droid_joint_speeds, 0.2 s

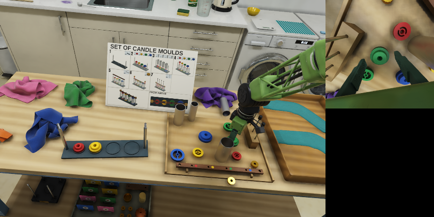R joints 20 40 104 0 36 139, 803 -269 39, 0 0 -100, -35 94 0, 76. Torso joints 570. Base. Camera 445 346 760, 61 -40 -68, -48 -87 8

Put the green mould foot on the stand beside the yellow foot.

[0.00, 0.08, 0.03, 0.00, -0.11, 0.00, 0.27, 0.001, 0.000, 0.000, 0.00]
